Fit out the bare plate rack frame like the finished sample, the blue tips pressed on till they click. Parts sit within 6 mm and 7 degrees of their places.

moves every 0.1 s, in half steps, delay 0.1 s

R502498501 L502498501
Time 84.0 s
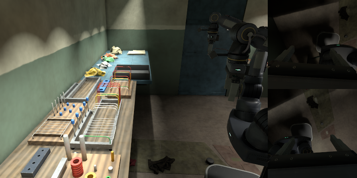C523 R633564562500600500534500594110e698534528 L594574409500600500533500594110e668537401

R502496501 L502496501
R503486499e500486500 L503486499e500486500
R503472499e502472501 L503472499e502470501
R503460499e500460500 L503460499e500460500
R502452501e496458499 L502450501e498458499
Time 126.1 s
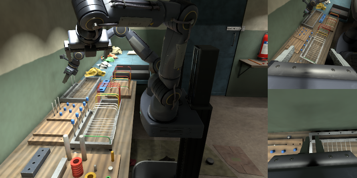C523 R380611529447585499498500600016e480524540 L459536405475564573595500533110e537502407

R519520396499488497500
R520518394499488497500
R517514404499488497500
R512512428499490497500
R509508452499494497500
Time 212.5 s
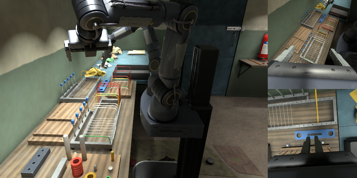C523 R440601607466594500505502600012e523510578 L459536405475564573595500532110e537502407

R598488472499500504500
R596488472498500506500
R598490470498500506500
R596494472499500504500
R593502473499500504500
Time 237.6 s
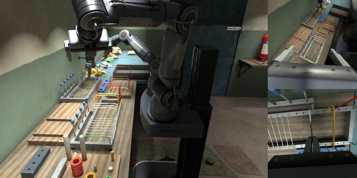C523 R406625603486599501505500600002e486541585 L459536405475564573595500533110e537502407

R503508499
R503510499
R502510501
R500508500
R500504500
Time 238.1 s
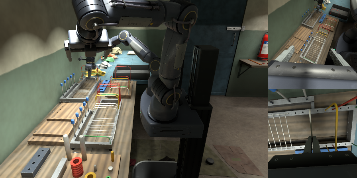C523 R406628603486599501505500600002e485542585 L459536405475564573595500533110e537502407

R503502499
hold
R503498499
hold
hold
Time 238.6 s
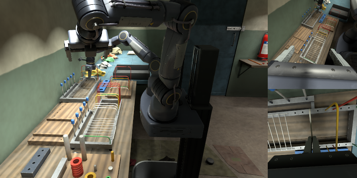C523 R406628603486599501505500600002e485542585 L459536405475564573595500533110e537502407

hold
hold
hold
R502498501500500500510
hold
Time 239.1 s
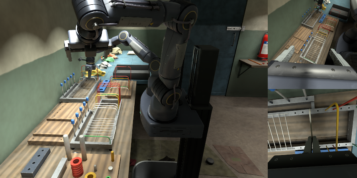C523 R406628603487599501505500600002e485542585 L459536405475564573595500533110e537502407

hold
hold
hold
hold
R503496499
R503478499
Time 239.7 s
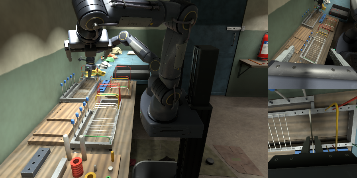C523 R406628603487599501505500600012e485542585 L459536405475564573595500533110e537502407

R508454496
R529438490499500502500e537456503
R556432482499500504500
R579446476498500506500
R592468470498500506500
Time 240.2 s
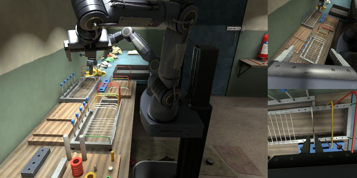C523 R414615601484599501505500600012e498528585 L459536405475564573595500532110e537501407

R595482467499500504500
R599486469499500504500
R599488469496500505500
R598488466496500505500
R600488467498500506500
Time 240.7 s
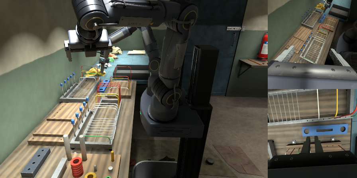C523 R440610592479598499505502600012e521512580 L459536405475564573595500532110e537502407

R600488467498500506500
R602488467
R599490469497500503500
R597504470496500505500
R587518473498498506500
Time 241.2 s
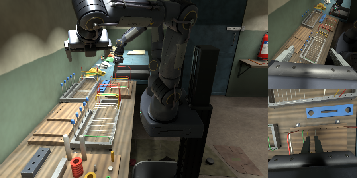C523 R467608583474597497505504600012e542502566 L459536405475564573595500532110e537502407

R561530480
R534536489
R511526498498500499500
R504510501
hold
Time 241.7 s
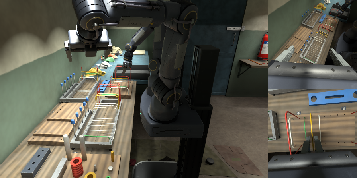C523 R478615580472596496504506600012e545501564 L459536405475564573595500533110e537502407

hold
R501508498503500499500
R500518496504500500500
R500524496
R501524498
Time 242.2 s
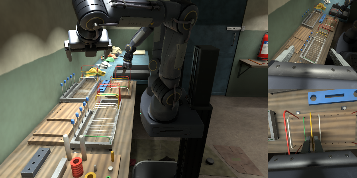C523 R478617579472596498504504600012e542502566 L459536405475564573595500533110e537502407

R502516501
R504508501
hold
hold
R501500498500500500487
